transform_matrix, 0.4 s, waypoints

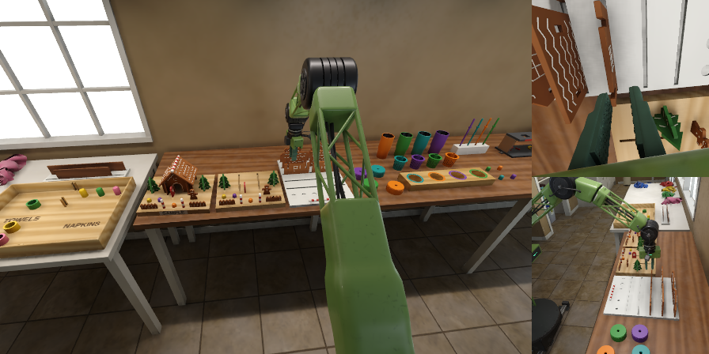R 1036 -58 101, 0 0 -100, -99 -15 0, 22. Base. Camera 26 185 757, 80 -9 -60, -11 -99 0
matrix: 0.148 -0.989 0.000 1.036 -0.989 -0.148 0.002 -0.058 -0.002 -0.001 -1.000 0.101; gripper: 0.022
base: 0.000 0.000 0.000

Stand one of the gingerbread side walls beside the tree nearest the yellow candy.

matrix: 0.007 -1.000 -0.003 1.050 -1.000 -0.007 0.003 -0.087 -0.003 0.003 -1.000 0.078
